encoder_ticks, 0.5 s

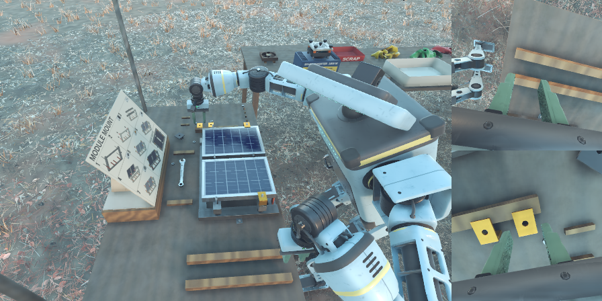R joints 118 45 -101 45 98 -82 -89, 629 -500 853, 0 0 -100, 100 -2 0, 42. L joints 96 72 -46 132 100 -111 -31, 365 331 989, 1 0 -100, 100 1 1, 34. Torso joints 379. Base. Camera 568 590 1643, -6 -73 -69, -100 8 0
3396,2562,900,2562,3159,1119,1030,42,3143,2866,1526,3550,3181,790,1700,34,379,0,0,2048

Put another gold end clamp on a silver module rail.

3367,2555,907,2550,3156,1142,1025,42,3143,2866,1526,3550,3181,790,1700,34,379,0,0,2048
